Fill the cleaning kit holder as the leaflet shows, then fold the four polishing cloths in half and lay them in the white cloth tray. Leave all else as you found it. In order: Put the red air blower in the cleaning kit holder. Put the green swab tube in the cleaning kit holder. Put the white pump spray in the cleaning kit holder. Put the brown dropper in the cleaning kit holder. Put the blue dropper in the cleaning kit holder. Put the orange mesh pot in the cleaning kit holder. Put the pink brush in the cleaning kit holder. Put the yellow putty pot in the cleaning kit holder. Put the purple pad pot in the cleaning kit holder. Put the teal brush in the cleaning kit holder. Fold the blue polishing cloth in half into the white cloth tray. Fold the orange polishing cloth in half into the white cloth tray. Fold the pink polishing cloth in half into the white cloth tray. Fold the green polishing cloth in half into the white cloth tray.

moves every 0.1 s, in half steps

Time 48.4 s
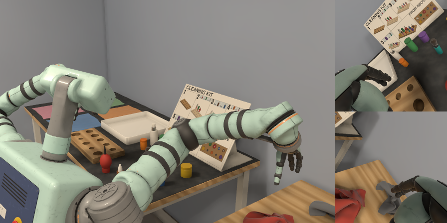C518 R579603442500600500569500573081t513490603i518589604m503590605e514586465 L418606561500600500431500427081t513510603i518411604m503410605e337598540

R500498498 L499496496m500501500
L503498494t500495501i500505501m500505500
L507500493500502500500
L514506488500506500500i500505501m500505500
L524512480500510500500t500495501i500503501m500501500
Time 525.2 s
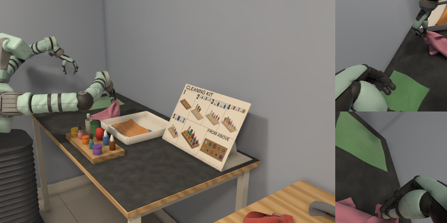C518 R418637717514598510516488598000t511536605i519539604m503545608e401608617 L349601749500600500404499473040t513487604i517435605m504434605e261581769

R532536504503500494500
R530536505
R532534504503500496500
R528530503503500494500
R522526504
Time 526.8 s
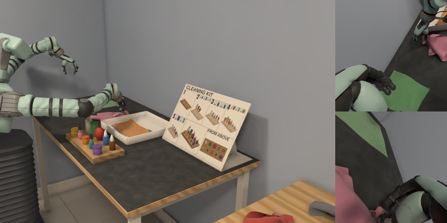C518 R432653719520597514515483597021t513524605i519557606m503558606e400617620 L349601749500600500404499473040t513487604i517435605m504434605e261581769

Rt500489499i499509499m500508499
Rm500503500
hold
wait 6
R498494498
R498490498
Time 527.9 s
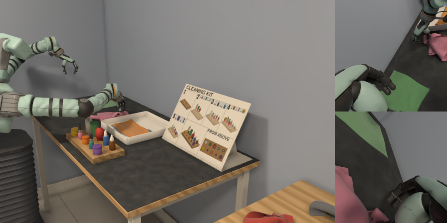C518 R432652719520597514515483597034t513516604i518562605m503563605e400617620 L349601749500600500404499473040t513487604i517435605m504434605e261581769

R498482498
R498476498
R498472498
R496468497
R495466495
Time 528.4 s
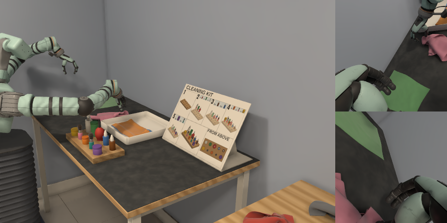C518 R432646719520597514515483597034t513516604i518562605m503563605e400614620 L349601749500600500404499473040t513487604i517435605m504434605e261581769

R493466493500502502500
R490468488499508504500
R488470486499514506500
R487472481499516508500
R485474481499518508500
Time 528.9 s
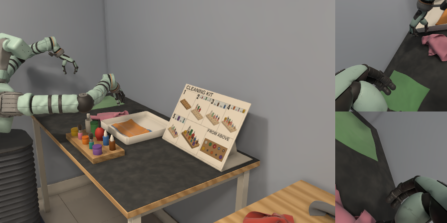C518 R429639716517598512524484596034t513516604i518562605m503563605e401609617 L349601749500600500404499473040t513487604i517435605m504434605e261581769

R485474481499516508500e501476492
R485476481499516508500
R487478483499514506500
R488482486499510504500
R492486490497508504500
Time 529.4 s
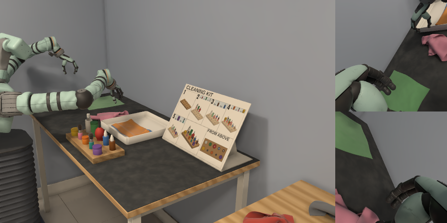C518 R426633712513599509538487591034t513516604i518562605m503563605e401603613 L349601749500600500404499473040t513487604i517435605m504434605e261580769

R495490495
R496494497500502502500
hold
hold
R495498495500502500500 L499500494
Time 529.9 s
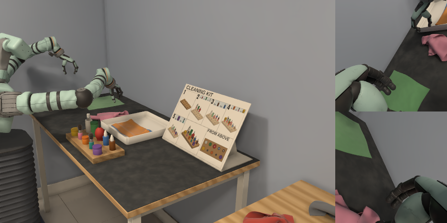C518 R425632711511599508541488590034t513516604i518562605m503563605e401603614 L349601749500600500404499473040t513487604i517435605m504434605e261581769

R492498490500504500500 L500504490
R488500486500508502500 L501510484500502500500
R481502480499512504500 L502516476
R474502473499518504500 L504524468500504500500
R471504469497522506500 L505530462
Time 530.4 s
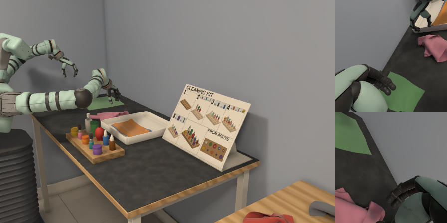C518 R421633707510599506550489586034t513516604i518562605m503563605e402601610 L350606744499600500403499475040t513487604i517435605m504434605e263581770

R467504466497524508500 L505532458500504500500
R466504464497524506500 L505534458500506500500
R464506463497526506500 L505534458
R464504463497526508500 L505532458500504498500
R465504466497524508500 L505532460500506498500
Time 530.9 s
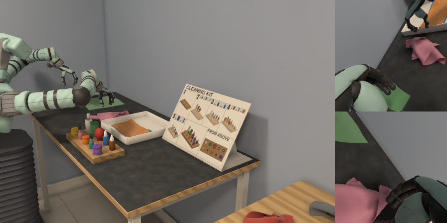C518 R412636697505600503570495571034t513516604i518562605m503563605e402598604 L352616732500600500402500478040t513487604i517435605m504434605e268584770

R469504468497522508500 L505532462
R472502473497518506500 L504526466500504500500
R477502478497514504500 L503518474
R484500485497510504500 L501512482
R489498492500506502500 L500506490
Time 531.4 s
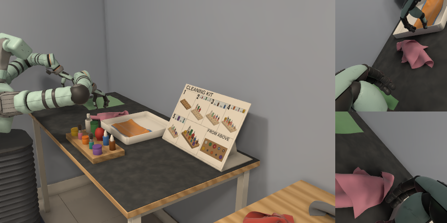C518 R405637690500600500581500559034t513516604i518562605m503563605e401595602 L353623724500600500402500481040t513487604i517435605m504434605e274586770

L499502494
R498498498
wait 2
R498496500
hold
L496496501
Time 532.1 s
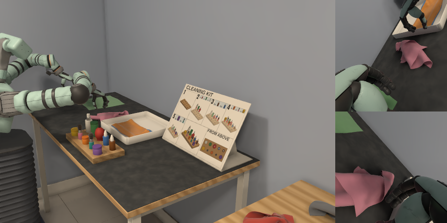C518 R405637690500600500581499558034t513516604i518562605m503563605e401594602 L353624724500600500402500481040t513487604i517435605m504434605e275586769

R498496502
hold
hold
hold
R498498498500498500500 L501500496500502500500
R498498498500496500500 L503502494500506500500
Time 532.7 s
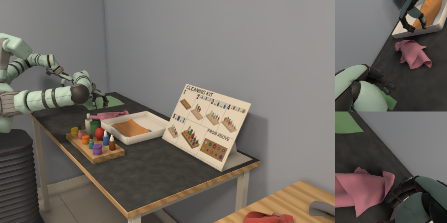C518 R405638690500600500580500559034t513516604i518562605m503563605e401595602 L353624724500600500402500483040t513487604i517435605m504434605e274587770

R498500498500492500500 L508506489500510500500
R498502498500486500500 L513512484500512500500
R498504498500482500500 L519516483500516500500
R496506497500478500500 L522518479500520500500
R498506498500476500500 L522520477500520498500
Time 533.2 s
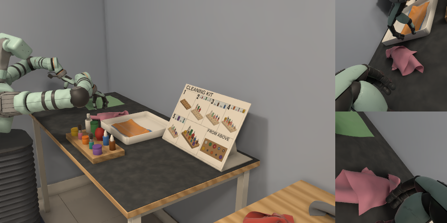C518 R404639690500600500570500572034t513516604i518562605m503563605e401597600 L358629720500600500400500498040t513487604i517435605m504434605e279591769

R498506498500476500500 L522520477500520498500
R496506499500474500500 L522520477500520500500
R498508498500474500500 L522520477498520500500
R498506498500474502500 L522520479498522498500
R498506498500474502500 L522520477500522498500
